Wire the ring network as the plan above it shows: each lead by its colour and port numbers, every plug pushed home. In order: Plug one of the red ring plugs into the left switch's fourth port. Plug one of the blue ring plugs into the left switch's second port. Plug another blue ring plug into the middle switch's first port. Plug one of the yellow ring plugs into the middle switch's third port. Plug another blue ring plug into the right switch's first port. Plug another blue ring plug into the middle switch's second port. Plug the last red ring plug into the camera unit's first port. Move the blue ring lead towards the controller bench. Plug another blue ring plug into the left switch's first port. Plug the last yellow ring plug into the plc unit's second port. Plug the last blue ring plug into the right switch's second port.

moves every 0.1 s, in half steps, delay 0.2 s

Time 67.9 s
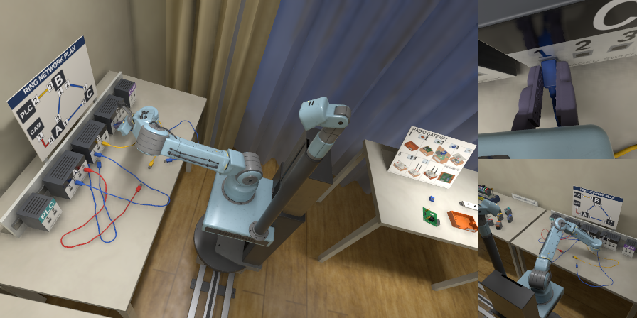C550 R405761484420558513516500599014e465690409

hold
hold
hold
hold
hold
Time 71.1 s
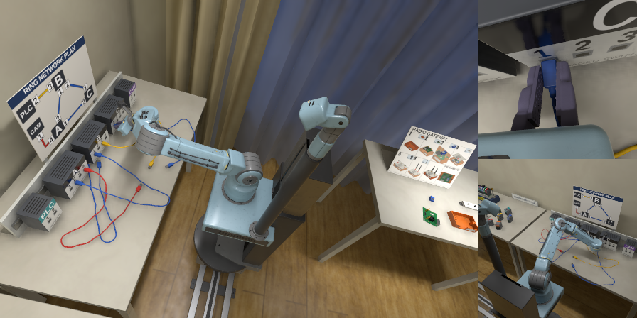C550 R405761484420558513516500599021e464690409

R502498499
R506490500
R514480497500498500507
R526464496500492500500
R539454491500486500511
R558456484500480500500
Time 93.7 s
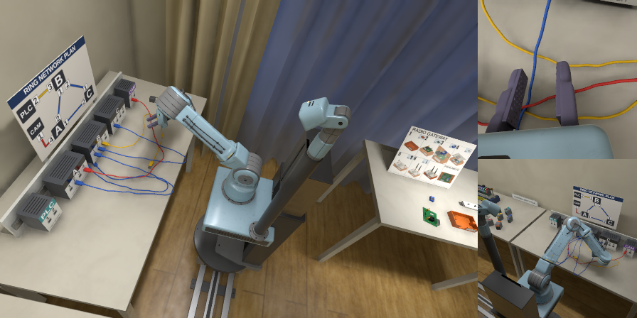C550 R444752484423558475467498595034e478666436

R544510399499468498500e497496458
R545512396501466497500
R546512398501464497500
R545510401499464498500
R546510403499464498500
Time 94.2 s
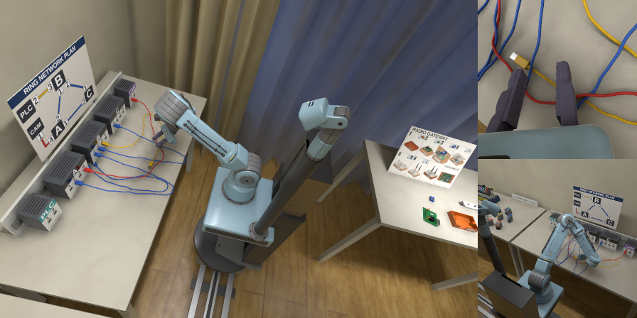C550 R456754457434559453441498581034e478664425

R544510405499464498500e491508445
R543512406501462497500
R540512411501462497500
R540514420501464497500
R531522436499466498500
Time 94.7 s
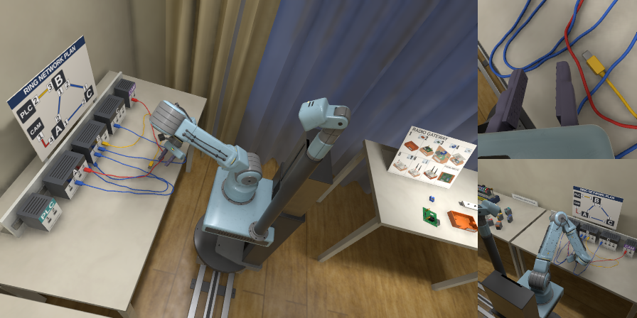C550 R468757431454560434418499557034e476666410

R522526453499470498500
R511524474500480500500
R504518488500488500500
R499510498500494500500
hold
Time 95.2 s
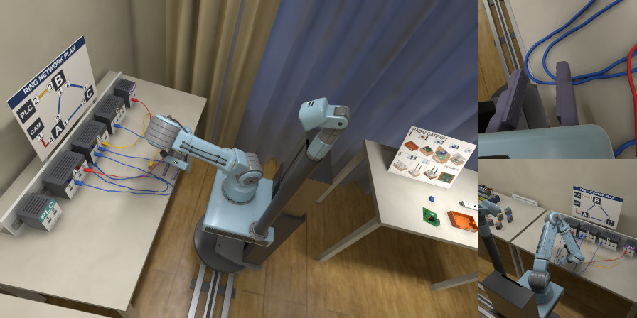C550 R474763418473560425406500534034e473672402

hold
R503508492500500500494
R506516483500500500485
R510528470
R511536468500500500491e485534478
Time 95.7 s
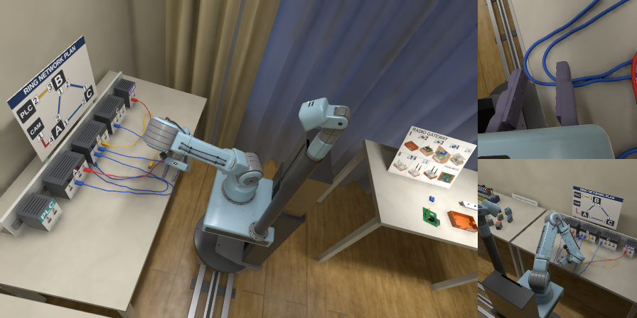C550 R474765416474560424405500532031e473674401

R508536476
R503530486
R500520496
R499512498
hold
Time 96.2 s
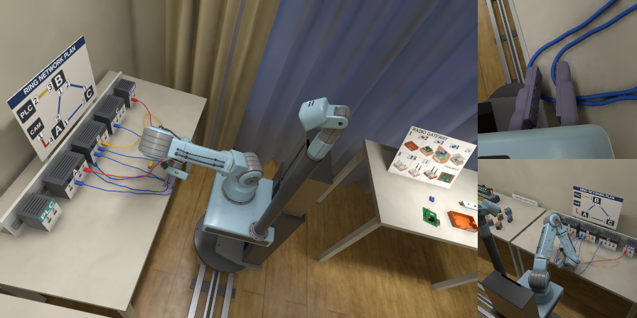C550 R476773410474560424405500532017e469681399

hold
R500500500500500500483
hold
hold
hold
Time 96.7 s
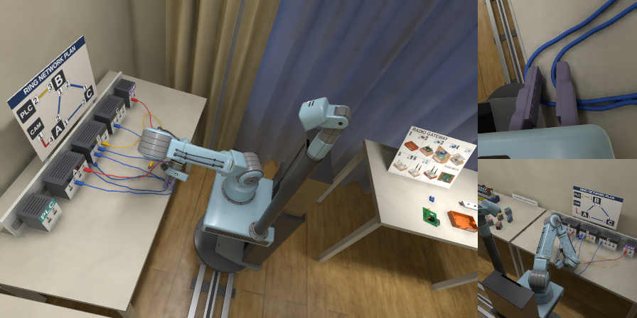C550 R476774410474560424405500532010e469682399

hold
hold
R500492500
R499482498
R499466496
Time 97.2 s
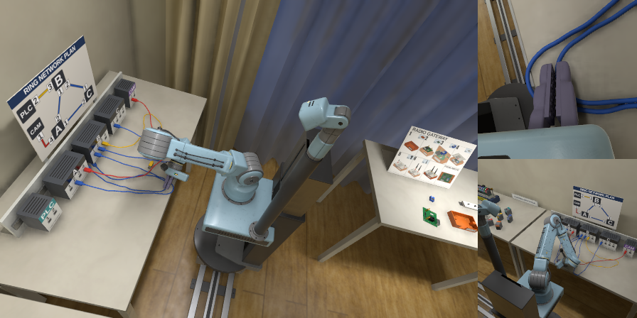C550 R476774410474560424405500532003e469681399

R497454493
R494444490499500498500
R492438486499498498500e542440475
R490434485497496499500e548438475
R488432481497496499500e554436479
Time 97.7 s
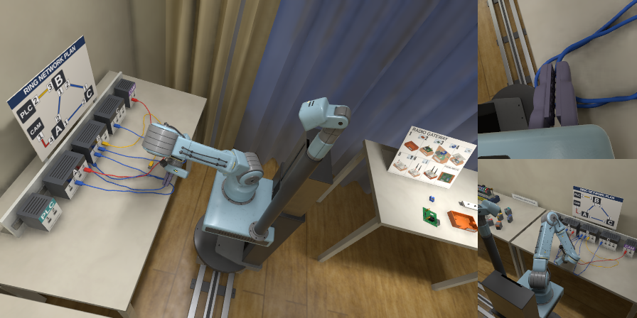C550 R475762408475560424405501532003e477668394

R486430482497496499500e557434482
R486428480496496500500e561436485
R486428480496496500500e562440489
R488430479497496499500
R488434475497498499500
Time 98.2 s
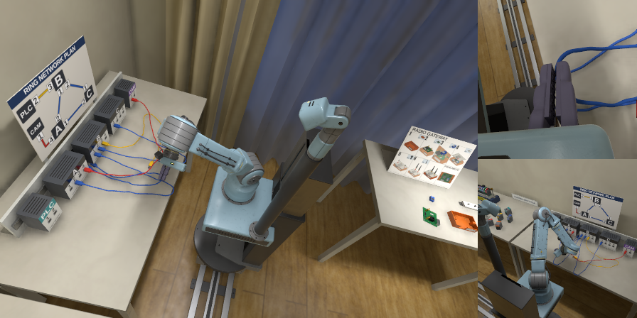C550 R471744403478559422404502529003e493651389

R487444466
R488456453497506499500
R487466440497512499500
R488474432498516501500e562476465
R489480427498516501500e562482461
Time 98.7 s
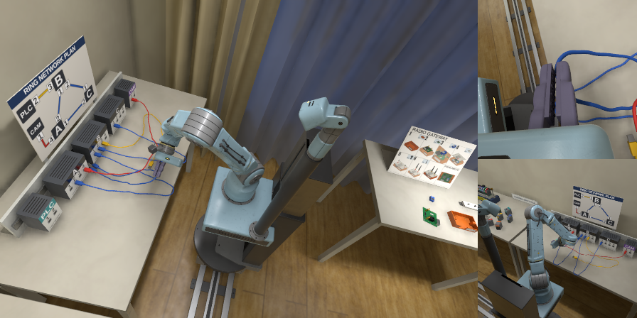C550 R468728394477558422405504530003e511639385

R488482425498516501500e563484464
R488482425498518501500e565484468
R489480427498518501500e564486471
R488482425500518500500
R488486425500518500500
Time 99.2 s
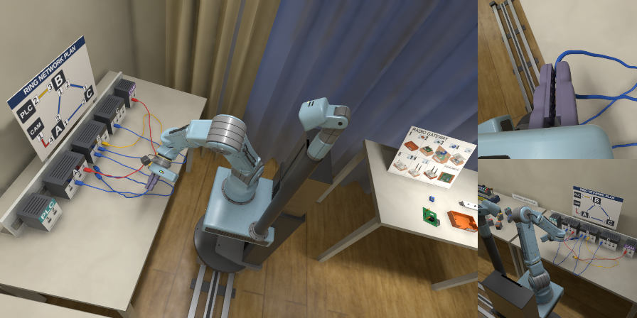C550 R464723374465557425411504545003e528634376

R487490423500520500500
R485498422501524502500e554512451
R484506420503528501500e555522438
R481510419504530500500e554528434
R481510419504530500500e554534434
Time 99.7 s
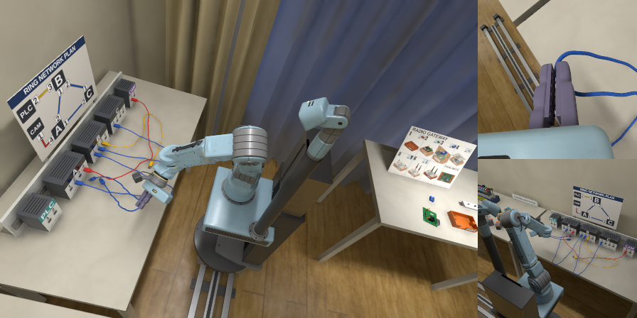C550 R461720353451557434421503562003e543636364

R482512417503530501500e553540432
R482512417502530499500e548544436
R482510421504530499500
R485510429504526500500
R490508446503520501500
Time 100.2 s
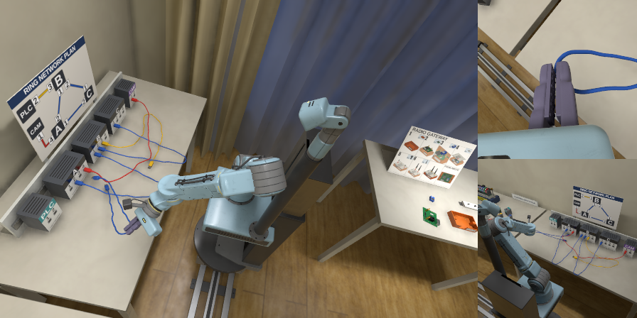C550 R456723331435558452442502581003e556646348

R492506464502514499500
R495502483
hold
hold
hold
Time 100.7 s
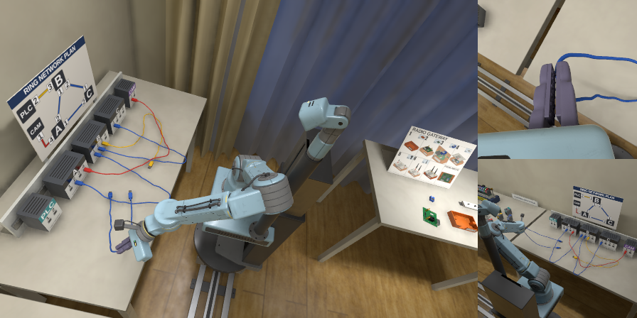C550 R454724320429559462453500588003e559649344

hold
hold
hold
R494502490500502500500
R485502474498506501500
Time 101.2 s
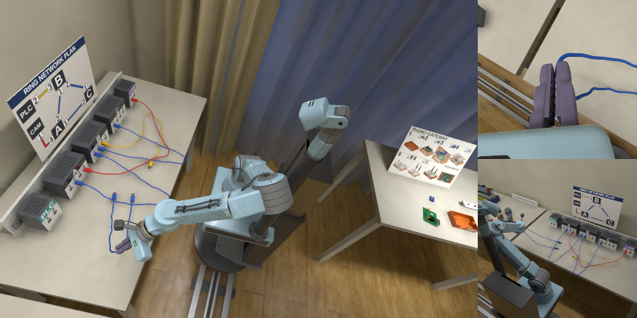C550 R454724320429559462453500588003e559649344

R475504452499512503500
R466502436501516502500
R461504427501518502500
R457506429499518503500
R451518440499518503500
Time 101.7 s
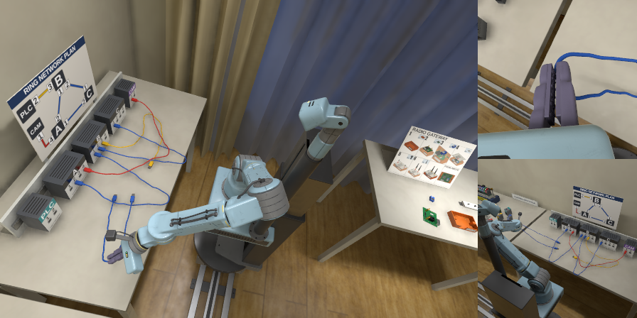C550 R448725309425559469462500592003e553654340

R440528457499518503500
R430540476499518503500
R427546488499518503500
R422552494499518503500
R423552496499518503500
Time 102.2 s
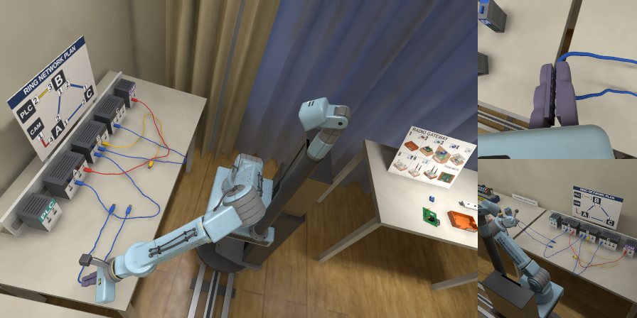C550 R432732297419556483479500598003e536664335

R426552499499516503500
R425554501501516502500
R427556505501514502500
R430558508501512502500
R433560511500510500500
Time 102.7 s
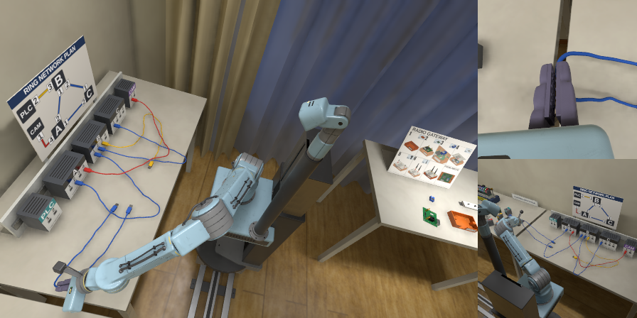C550 R411747296417555496495500600003e516682333

R432562514500510500500
R433562516500510500500
R439558513500510500500
R451552513499508503500
R465546509499506503500
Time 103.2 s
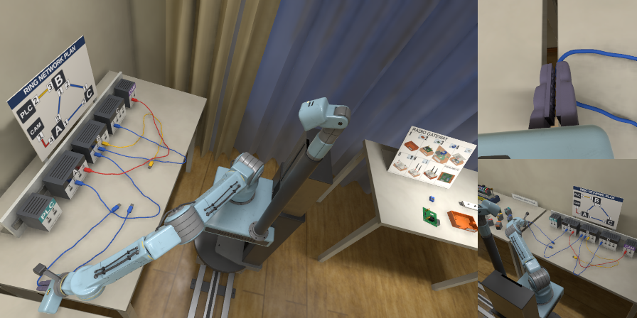C550 R393763300417555505506500600003e498704338

R478532504
R487522505500502500517
R496508501
R501502502
hold
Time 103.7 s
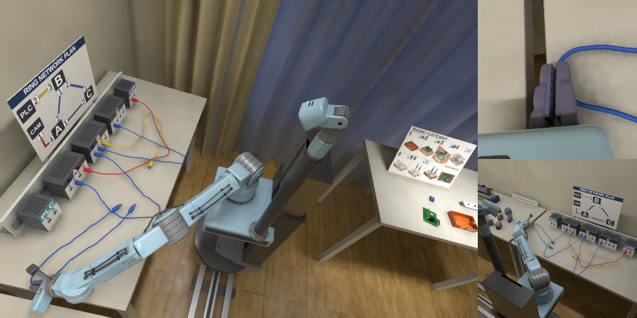C550 R386773302416554509511500599008e492716341

hold
hold
hold
hold
hold
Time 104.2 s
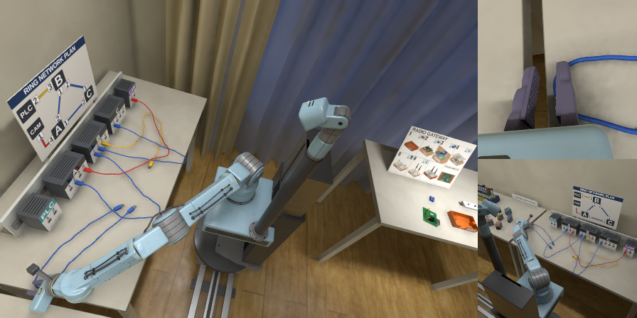C550 R386773302416554509511500599020e492716341

R502490499500500500503
R504476500500500500511
R510456503
R514444509500504500504
R524446529503512501500
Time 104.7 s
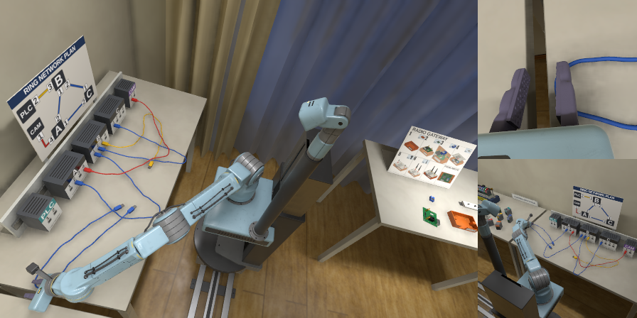C550 R387768303416554509510500599031e494710340

R536460553503520503500
R545474571501528504500e556448472
R549486582503534503500
R547492582503538503500
R543494578503540503503
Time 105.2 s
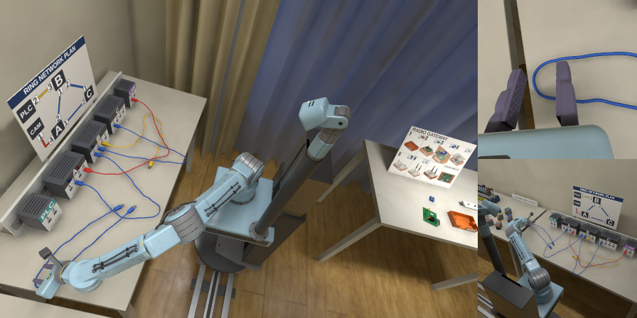C550 R397758317419552526530499595035e505695334

R540496568503538501500
R539498562502538499504
R538500558502538499500
R534500553502538499500
R532502550500538500500
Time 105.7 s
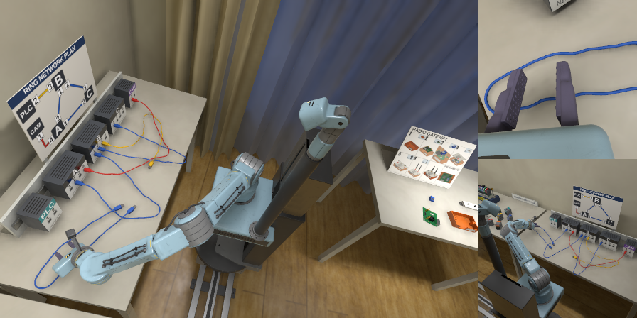C550 R408757335432550553561498580035e510692332

R532500548500538500500
R529500547499538498500
R528500543499538498500
R528502538499538498500
R527502537497536499500
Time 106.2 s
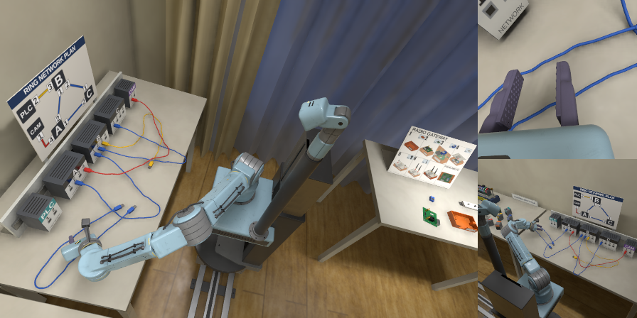C550 R416757348455551573584498554039e508692334

R525502537497536499503
R527502537497536499500
R528504534497538499500
R526502533498538501500
R523502532498538501500e481512512
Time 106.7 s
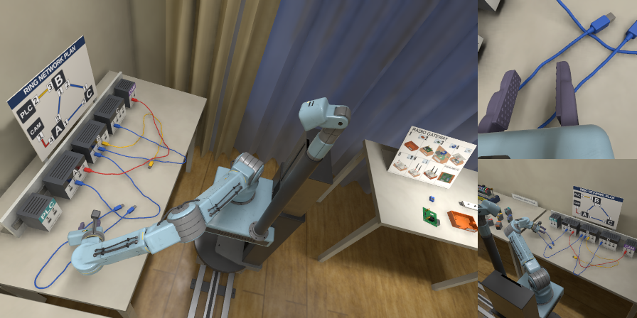C550 R423757358482553583598499522042e503694336

R525502531497536499500e481510512
R525502531497536499500
R524502529498536501500
R524502529496538501500
R524506527496538501500
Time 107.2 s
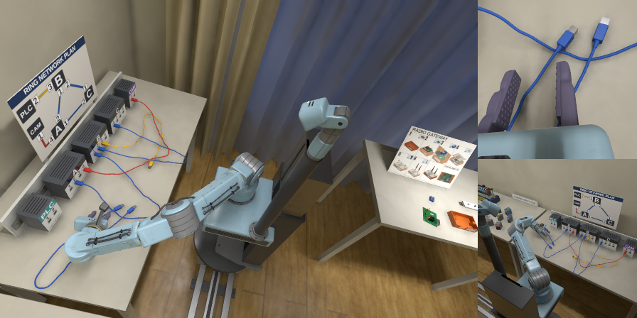C550 R430758366510555583599500488042e498696340

R520514524498534501500
R516522519500532500500
R511522513500526500500
R507518506500516500500
R503512501
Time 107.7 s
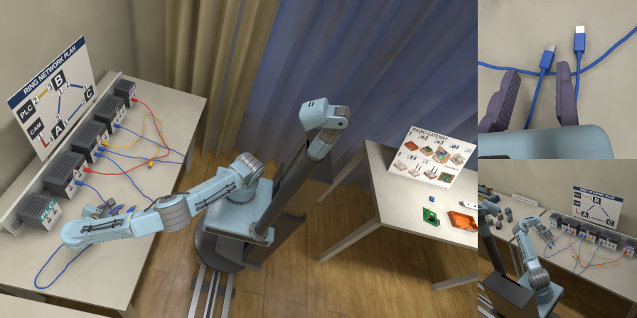C550 R435762372534557575591500458042e491699345

hold
R500500500
hold
R500500500
R501508508500502500500
R500516517500502500497
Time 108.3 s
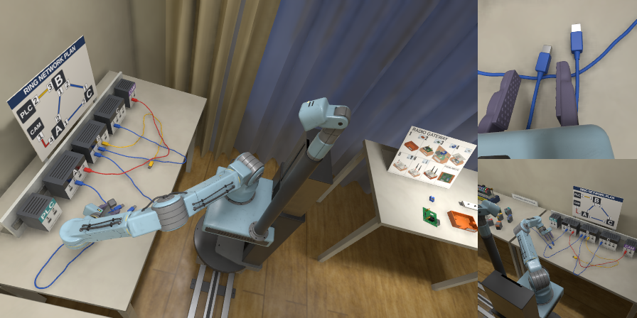C550 R435763372536557574590500456042e490700346

R501528525
R501534530500500500496e494516500
R501536525e496518500
R501530514e497516499
R502520506
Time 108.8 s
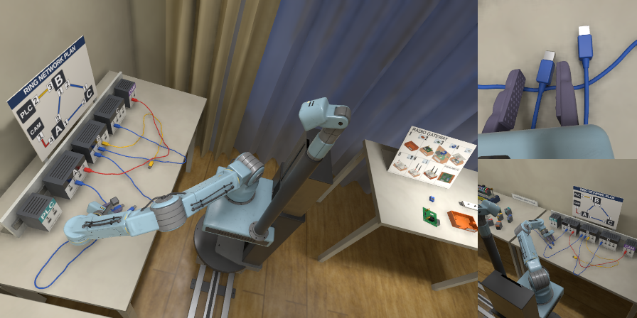C550 R436771379537556574589500455036e489703346

R501512502498500501484
R498506501
R496502501500500500470
R496500501
R497500503
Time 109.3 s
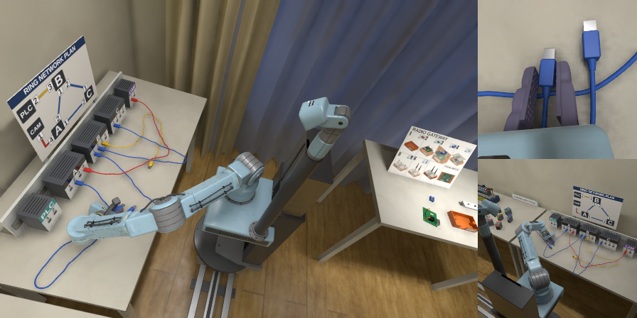C550 R436774379537557573589500455016e488705346

hold
hold
hold
R499490498500498500500
R497478499500494500500
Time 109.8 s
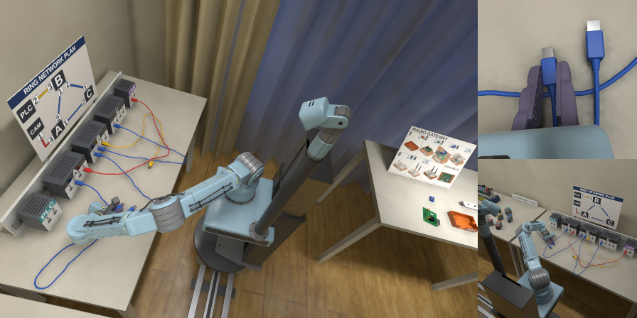C550 R435774380537557573589500455014e488705347

R489458500500488500500
R482442503500482500500
R475434508500474500500
R472438511498468501500
R474458510496466501500
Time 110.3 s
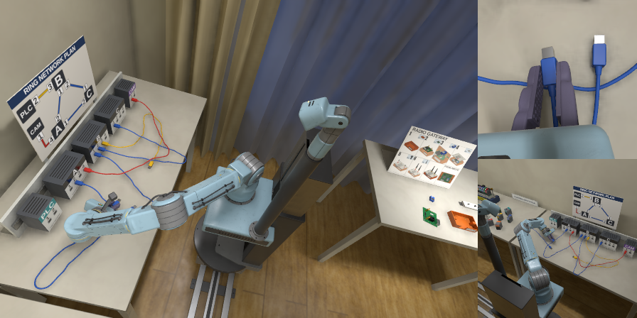C550 R432762380527557578595500468014e491696346

R478478509494466502500e525464492
R481492505494464500500
R483498505494464500500
R485500506494464500500
R484502504493464498500
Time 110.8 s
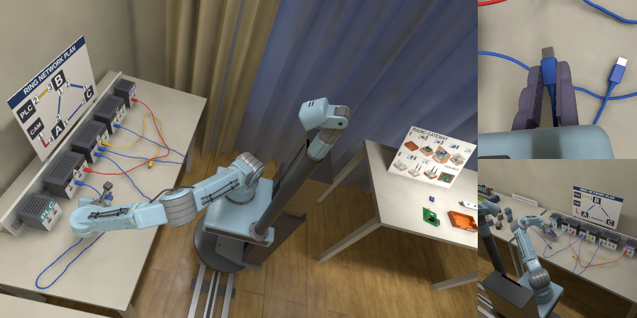C550 R425756383501561579600499500014e497685345

R486500501493464498500
R484500504494462500500
R484500504496464500500
R484500504495464498500
R483500505495464498500
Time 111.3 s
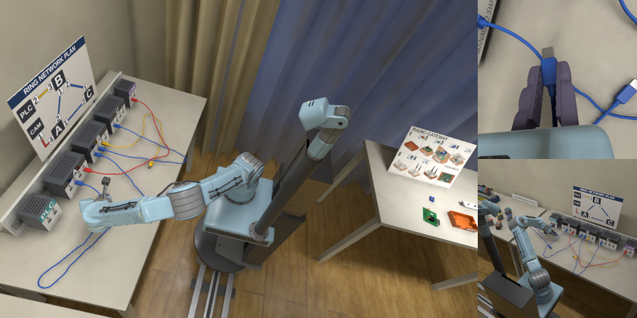C550 R421756384475565572594499533014e502676346

R484498504496464500500
R482500503498464501500
R483498505500464500500
R481498505501464502500
R481498505501464502500
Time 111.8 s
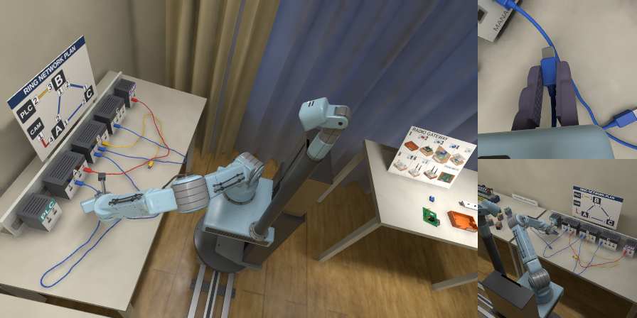C550 R417756385454567558578499563014e504670349

R479498506503464503500
R477498507505464507500
R477498507506464510500
R475496508505468513500
R471498509506468515500
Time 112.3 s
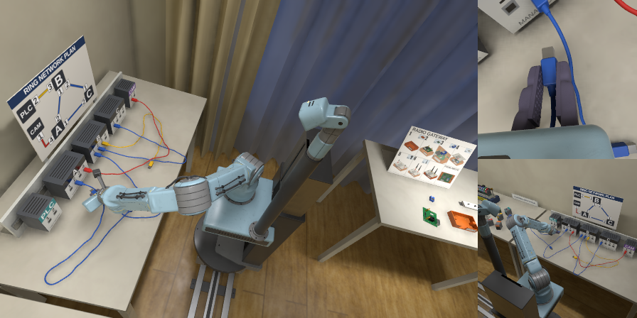C550 R411755386434563541553499585014e506674344

R469500508506468515500e501588454
R463508504503468514500e487582473
R457518506502470510500
R455524507502476506500
R459524505501482502500
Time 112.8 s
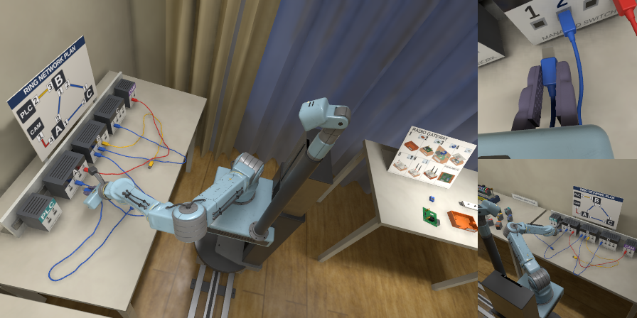C550 R402757388419554522526500596014e505694335

R469516504
R482508503500496500500
R492502501
hold
hold
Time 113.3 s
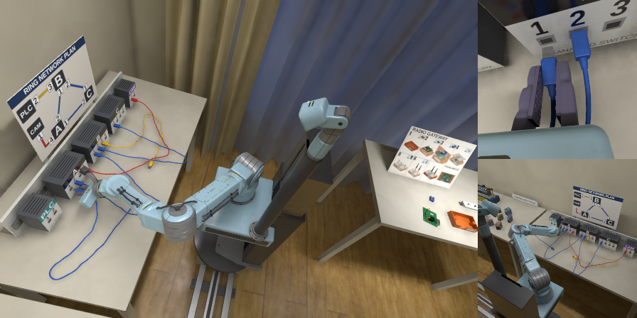C550 R395761389416553515518500598014e498700338

R496498500
R492498501498498501500
R488500503
R488500503500498500500
R488500503
R486498503
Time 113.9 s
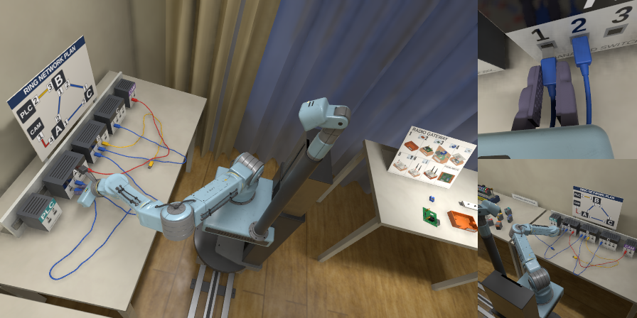C550 R393761389416553514517500599014e497700340

R482498503
R480498504
R475498503
R470498505
R476498505
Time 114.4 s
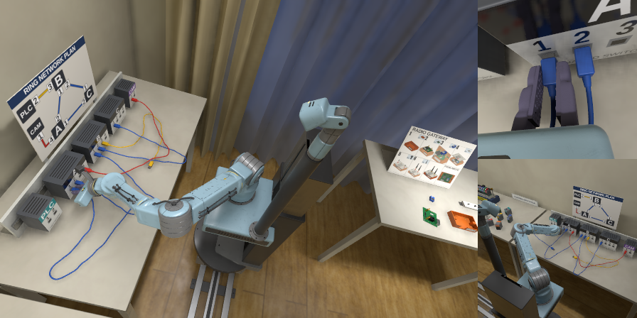C550 R390761390417554514516500599014e494699342

R478498504
R490498502
R500498500
R503498501
R503498501
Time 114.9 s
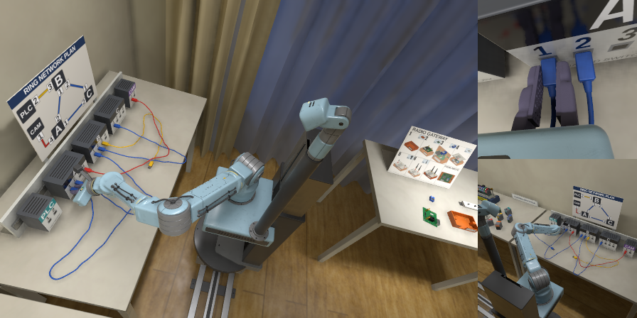C550 R390761390417554513516500599014e494699342

hold
hold
R503498501500502500510
R503498501500502500506
hold
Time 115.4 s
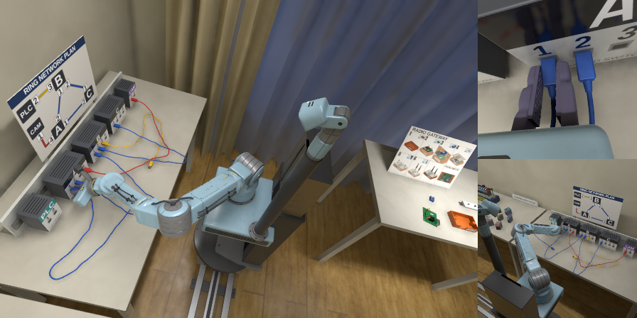C550 R390761390416553514516500599018e495700342

hold
R504496499
R506490500500498500500
R514476499500494500506
R527460498500490500500
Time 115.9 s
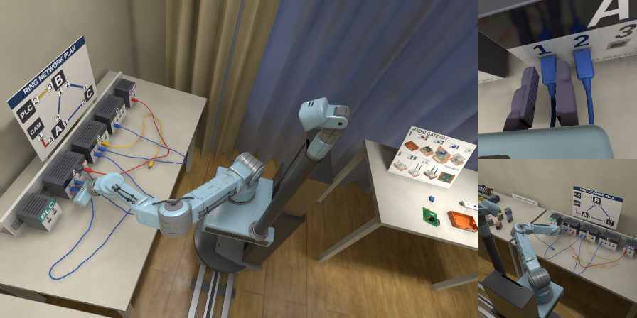C550 R391760390416553514516500599021e495699341

R539454500501482502511
R546460512500474500500
R545474527500468500500
R544490541500464500500
R543504550501462497500
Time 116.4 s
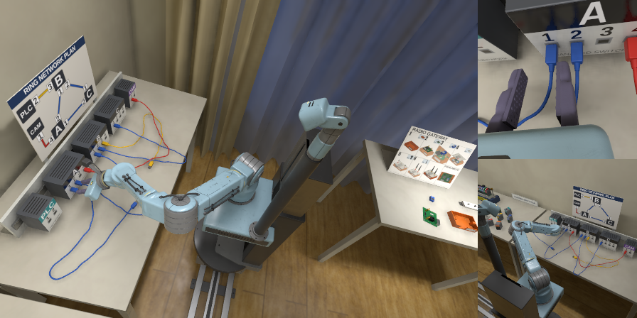C550 R401750392415553498497500600034e498688343

R543508554501464497500
R543510556499464498500
R545510555499462498500
R546510557500462500500e447484585
R545510555502464499500
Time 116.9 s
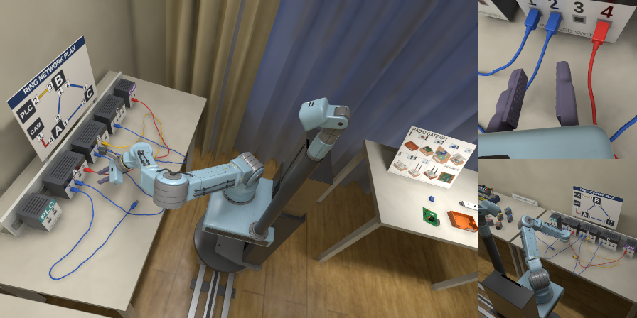C550 R413751406422554470464500593034e486681361

R546510557501462497500
R546510557499462498500
R546510557499462498500
R548510556501462497500
R549510558502464499500
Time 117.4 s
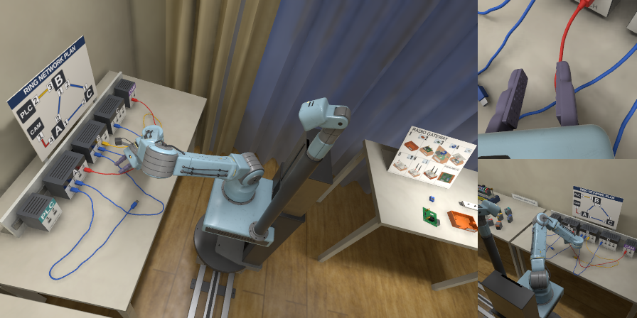C550 R425754421437555446435500576034e474678384

R547510559502464499500
R546510557502464499500
R548510556502464499500
R548510556502464499500e481526567
R546510557502464499500
